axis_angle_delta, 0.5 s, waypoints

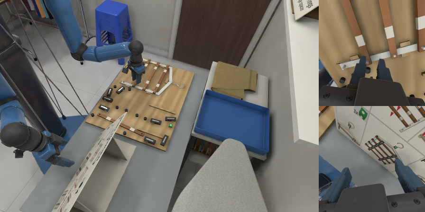R 365 -276 136, 33 29 -90, 75 -66 6, 94. L 427 276 68, 0 1 -100, 89 -46 0, 26. Base. Camera 770 -510 920, -14 60 -78, 94 33 8

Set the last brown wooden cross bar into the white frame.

right position: 0.0 0.0 0.0
left position: 1.7 -14.6 -0.3; rotation: -0.02 0.00 -1.00 35.5
base: 0.0 0.0 0.0
